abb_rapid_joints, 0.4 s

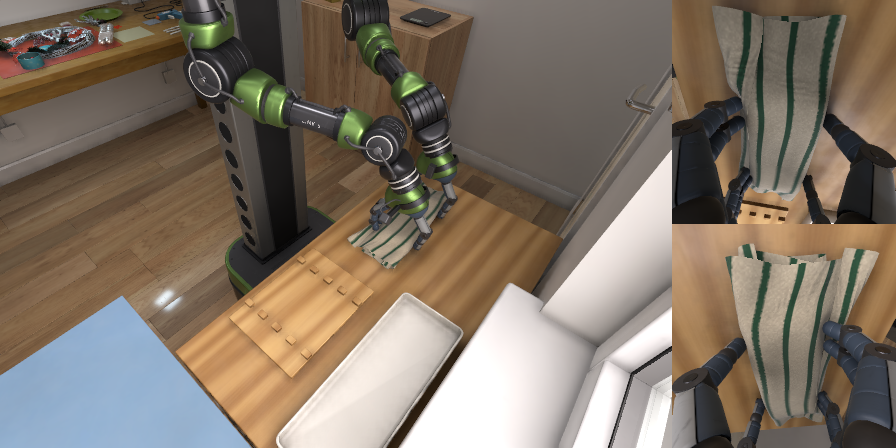R joints -22 -4 88 -8 -48 -161, 458 -69 23, -7 5 -100, -99 -13 7, 85, tips 0 -51 145, 12 50 146, -12 52 147. L joints -28 -5 89 -22 -54 -135, 442 54 23, -6 -7 -100, 99 13 -7, 86, tips 0 52 146, 12 -52 147, -12 -52 146. Torso joints 718. Base. Camera 733 -570 626, -47 51 -72, 72 69 2
T_ROB_R: MoveAbsJ [-22.1,-3.8,88.0,-7.9,-48.4,-160.8], vmax, fine, tool0;
T_ROB_R: g_MoveTo 84.8;
T_ROB_R: Set_thumb [0.0,-51.0,145.5];
T_ROB_R: Set_index [11.5,49.7,146.3];
T_ROB_R: Set_middle [-11.5,52.2,146.8];
T_ROB_L: MoveAbsJ [-27.7,-4.7,88.8,-21.8,-54.0,-135.2], vmax, fine, tool0;
T_ROB_L: g_MoveTo 86.3;
T_ROB_L: Set_thumb [0.0,51.5,145.5];
T_ROB_L: Set_index [11.5,-52.1,146.6];
T_ROB_L: Set_middle [-11.5,-51.7,146.5];
Set_torso [717.5];
Set_base [0.0,0.0,0.0];

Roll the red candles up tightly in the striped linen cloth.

T_ROB_R: MoveAbsJ [-22.8,-6.2,89.2,-10.1,-43.9,-158.6], vmax, fine, tool0;
T_ROB_R: g_MoveTo 66.9;
T_ROB_R: Set_thumb [0.0,-44.8,145.4];
T_ROB_R: Set_index [11.5,42.8,146.3];
T_ROB_R: Set_middle [-11.5,44.9,146.8];
T_ROB_L: MoveAbsJ [-29.6,-6.6,89.5,-26.8,-51.1,-130.4], vmax, fine, tool0;
T_ROB_L: g_MoveTo 67.2;
T_ROB_L: Set_thumb [0.0,44.3,145.5];
T_ROB_L: Set_index [11.5,-46.1,146.6];
T_ROB_L: Set_middle [-11.5,-45.6,146.4];
